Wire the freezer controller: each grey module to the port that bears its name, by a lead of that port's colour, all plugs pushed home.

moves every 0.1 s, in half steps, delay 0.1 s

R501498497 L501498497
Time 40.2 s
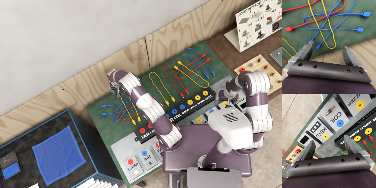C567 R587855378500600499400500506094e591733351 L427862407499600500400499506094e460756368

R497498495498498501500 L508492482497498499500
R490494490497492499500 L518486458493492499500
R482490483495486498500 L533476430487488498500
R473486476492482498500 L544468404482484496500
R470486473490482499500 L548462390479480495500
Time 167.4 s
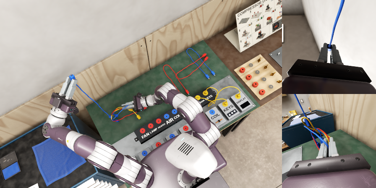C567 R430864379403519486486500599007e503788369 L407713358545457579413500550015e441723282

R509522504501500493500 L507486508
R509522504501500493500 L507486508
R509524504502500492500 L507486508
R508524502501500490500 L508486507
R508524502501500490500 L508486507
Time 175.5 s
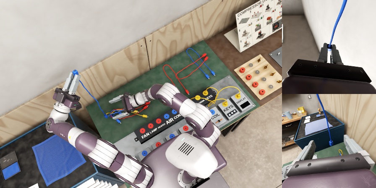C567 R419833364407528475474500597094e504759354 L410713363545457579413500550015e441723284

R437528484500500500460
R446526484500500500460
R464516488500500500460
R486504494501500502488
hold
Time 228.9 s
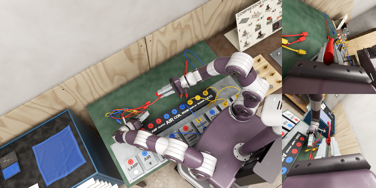C567 R487797374408524470466412533015e577728369 L468857369565527571563428471019e473791311

R434386513548494551500 L492482532493490504500
R438384506551492557500 L496486522495494512500
R444386501557490563500 L499490512497500524500
R450390495560490565500 L502494504498506538500
R461402487561492567500 L503496501499514553500
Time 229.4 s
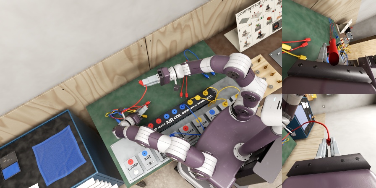C567 R471770376406496468507401492015e574729370 L466854376559535573569431478019e476785313

R473412480562492569500 L504496500501520565500
R488428473561490567500 L506496499504524575500
R501444468557490563500 L506496499504528584500
R511460465550492555500 L506498499505530586500
R515470465544494549500 L505498497503528582500
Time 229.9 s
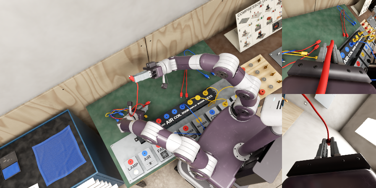C567 R464749370421467448560439449015e564734373 L466854376539564566591483462019e486768313

R514480472532494535500 L505498497503522564500
R510488481521496523500 L504496498503516544500
R506496490510498510500 L502498499501508522500
hold
hold
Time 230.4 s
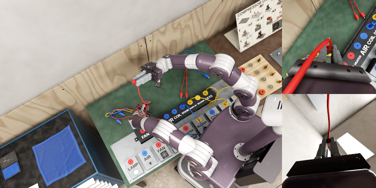C567 R466744364434461436575473440015e561736374 L467854376514577563580529447019e498760312

hold
hold
hold
R504498500
hold
R504498500
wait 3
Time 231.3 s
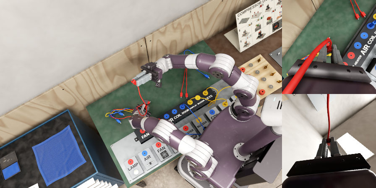C567 R467744364434461436575473440015e561736374 L467854376514577563580528447019e498760312

R500494509493502495500 L511510474
R500490521485502485500 L521524446502502499500
R506488536474504473500 L531534418502506492500
R517494552463506461500 L537540400500512484500
R539508568452508449500 L532536412502520474500
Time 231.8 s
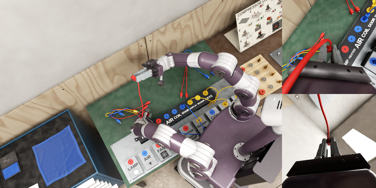C567 R467743370427463442568454443015e563735374 L471859363519575563579526445019e498761307

R564524577446510443500 L522528436503528467500
R585538577444510442500 L513518461502528465500
R598546568446508443500 L507512480501524468500
R605556552452506449500 L502506492501518477500
R609564539454506452500 L502502495503512485500
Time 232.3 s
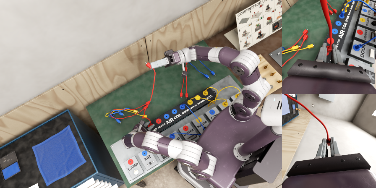C567 R487752389409482463528408474015e582726371 L475865351552564557570506429019e485772303

R609570530457506455500 L504502498503508489500
R609574525459506454500e540484485 L502502499501508490500
R602580516459506454500 L500502500500506491500
R593590504456504453500 L500502500500504496500
R579602487456504453500 L503500501501502497500
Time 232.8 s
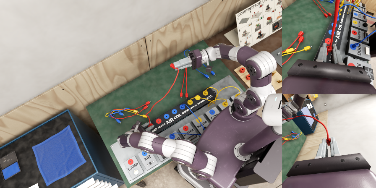C567 R514772395404508472488402512015e594722366 L475866350562558553565500424019e479778304

R571612471456506453500
R567618459456506453500 L502498499
R565618456456506453500
R558620451459504454500
R546618446461504457500
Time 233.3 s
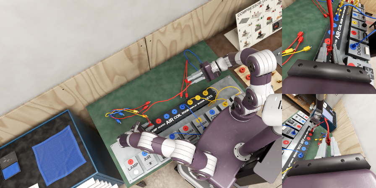C567 R532801387411534469454427550015e596723369 L475866350563557553565500424019e479779305

R532618437464504458500
R519616430466504462500e463540558
R515614426469504464500
R513612427470504466500
R513612432471504468500
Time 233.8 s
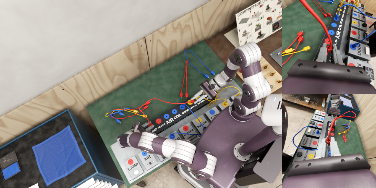C567 R538832370425551458437465570015e588733385 L475866350562557553565500424019e479780305

R510616438472504470500
R508618452477504474500
R504616466484504479500
R504594478490504485500
R504562486493502492500
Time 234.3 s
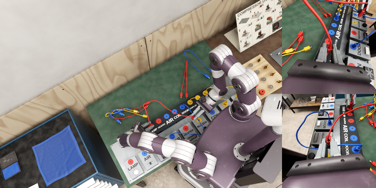C567 R539863356436557448435497576015e568761402 L475866350562557553565500424019e479779305

R503530494498502496500
Re498504492
hold
hold
hold
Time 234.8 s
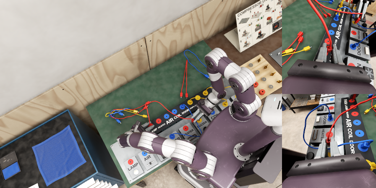C567 R540868355437557447436500577015e564770403 L475866350563557553565500424019e479779305

hold
R500498500
R498498501
hold
hold
hold
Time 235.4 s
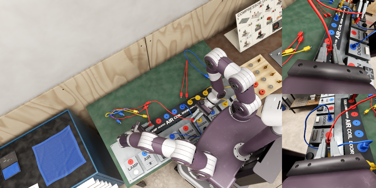C567 R539868356437557447436500577015e564770403 L475866350563557553565500424019e479780305

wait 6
R487502484 L519502515
R470506470 L538508532
R461508462 L545514542
R461508462 L546518539
R470508470 L536516528500500500500
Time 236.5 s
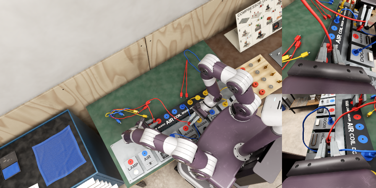C567 R533870350438558447436500576015e555771396 L482869357563557553565500424019e482779309

R483510482 L523514517
R493512492498500501500 L513512507
R498512496 L506512503
R502510499 L503510501
R502510499 L500508500
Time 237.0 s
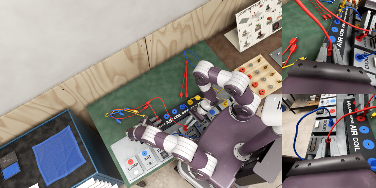C567 R529873347437557447436500576015e549774389 L486873361563557553565500424019e484782312

R502510499 L502508499
R502510499 L502506499
L503504501
Re501498490
hold
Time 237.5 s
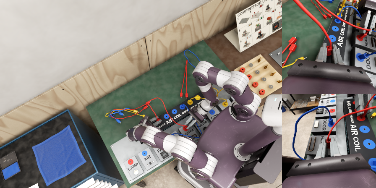C567 R529874346436556447436500577015e548777390 L486874361563557553565500424019e483784312

L502502499
hold
hold
R501512497 L503508501
R500518496 L504514503
R497520495 L505518504
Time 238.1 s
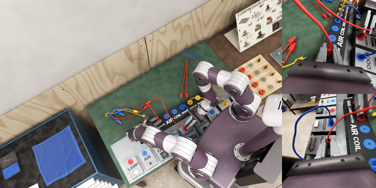C567 R529875346436556447436500577015e549777390 L486875361563557553565500424019e483784312

R496518493 L507520505
R497518495 L505514504
R501518497 L500512500
R500518496
L501510502
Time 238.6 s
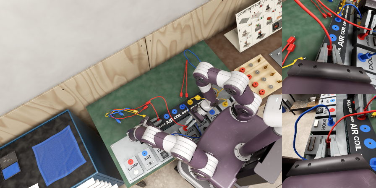C567 R529875347436555447436500577015e548778390 L487876361563557553564501423015e483786313

hold
hold
hold
hold
R499508498 L502504499
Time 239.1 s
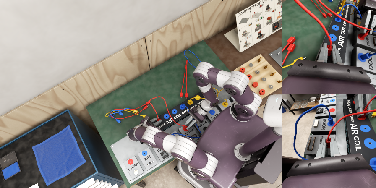C567 R529875347436555447436500577015e548778390 L487876361563557553564500423015e483786313

R501500502 L504498498
R501498502 L505498497
hold
hold
hold
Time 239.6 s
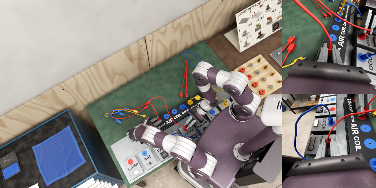C567 R529875346438557446435501576015e548777390 L487876361562557553565500424015e483785313

hold
L504504498
L502508499
L502514499
L500520500
L504520503
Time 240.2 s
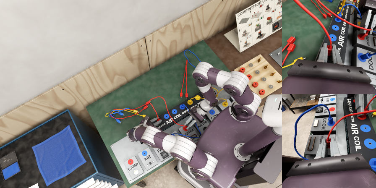C567 R529875346437557447436500576015e548777389 L487876361563556554564501423015e483785313

L505520504
hold
L504520503
hold
hold
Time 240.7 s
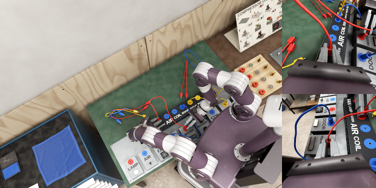C567 R529875346437557447436500577015e548777389 L487876361563556553564501423015e483786313

L504510500
L505500497
L505498497
hold
hold
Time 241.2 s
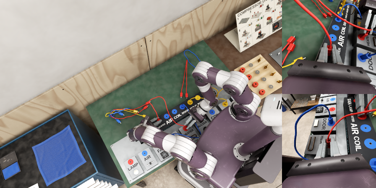C567 R529875347438557446435501576015e548777390 L487876361562557553565500424015e483785313

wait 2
R503500501500500500500 L504500498
R503500501500498500515 L502502499500500500515
hold
R502500499500500500500 L501500502
hold
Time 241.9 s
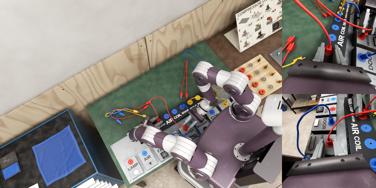C567 R529876346438557446435501576030e548777390 L487876361562557553565500424029e483785313

R504498503 L498498501
R516488512 L487488489
R528474523 L474474478
R541454535 L463454465
R548440538 L459438461501498497496
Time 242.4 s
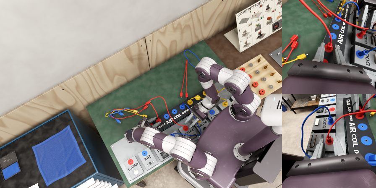C567 R533872350438557446435501576030e552774394 L483873358562557553565500424030e482783311

R539428531502492508500 L466424471504490486500
R524422519507484517500 L479420486507480476500
R510426510514474531500 L488422499516462457500
R505434504519466540500 L495426507522448445500
R501444506522460545500 L496432514528440437500
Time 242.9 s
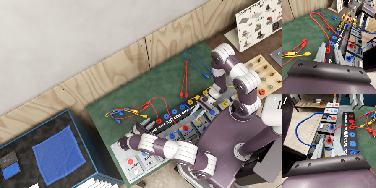C567 R539852356437550441425481564030e571755401 L476852354558534574581487442026e480776300

R502452512525458546500e526476493 L494434519529440436500e497510481
R502460517527458547500e513488495 L491440525529438436500e509514486
R504466520529458546500e514484497 L488444529528438435500
R503474526530460543500e510486497 L485450535527440433500
R502480533531460540500e508488498 L482456539527442433500
